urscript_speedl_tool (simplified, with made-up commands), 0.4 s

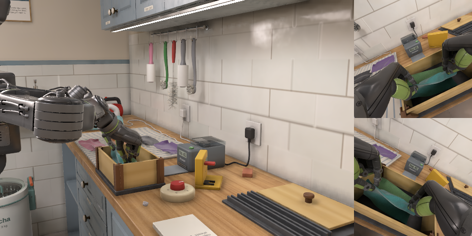R -161 322 1088, -6 97 24, 90 -5 44, 0, tips 14 39 125, 16 52 126, 6 45 63, -10 43 56, -22 42 51. L -221 308 1191, 15 95 -26, -90 3 -43, 0, tips 15 -40 123, 16 -54 124, 7 -45 63, -10 -43 56, -22 -42 51. Base. Camera 406, 0 17 99, 100 1 0

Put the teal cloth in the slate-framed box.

right: speedl(in_tool([-0.003, 0.016, 0.019, -0.09, -0.03, -0.02]), a=5)
right: rq_move(255)
right: set_thumb([0.000, 0.000, 0.000])
right: set_index([0.000, 0.000, 0.000])
right: set_middle([0.000, 0.000, 0.000])
right: set_ring([0.000, 0.000, 0.000])
right: set_little([0.000, 0.000, 0.000])
left: speedl(in_tool([-0.003, -0.014, 0.008, 0.07, 0.01, 0.02]), a=5)
left: rq_move(255)
left: set_thumb([0.000, 0.000, 0.000])
left: set_index([0.000, 0.000, 0.000])
left: set_middle([0.000, 0.000, 0.000])
left: set_ring([0.000, 0.000, 0.000])
left: set_little([0.000, 0.000, 0.000])
set_base([0.000, 0.000, 0.000])
